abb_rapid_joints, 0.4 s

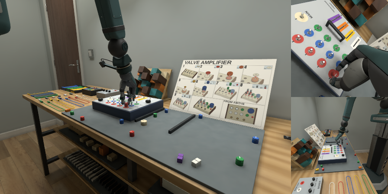R joints 21 58 106 -4 0, 523 -161 86, -27 10 -96, 89 -34 -29, 11, tips 15 29 124, 16 65 126, 7 44 74. Torso joints 818. Base. Camera -104 -406 266, 94 23 -23, 24 -97 -1
MoveAbsJ [20.9,58.2,105.9,-4.2,-0.1], vmax, fine, tool0;
g_MoveTo 10.5;
Set_thumb [15.4,28.9,124.2];
Set_index [15.5,65.2,125.5];
Set_middle [6.6,43.7,74.1];
Set_torso [818.1];
Set_base [0.0,0.0,0.0];

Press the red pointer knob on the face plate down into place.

MoveAbsJ [21.0,57.2,103.5,2.2,0.2], vmax, fine, tool0;
g_MoveTo 10.6;
Set_thumb [15.5,28.7,124.3];
Set_index [15.0,65.0,125.5];
Set_middle [6.5,43.9,73.4];
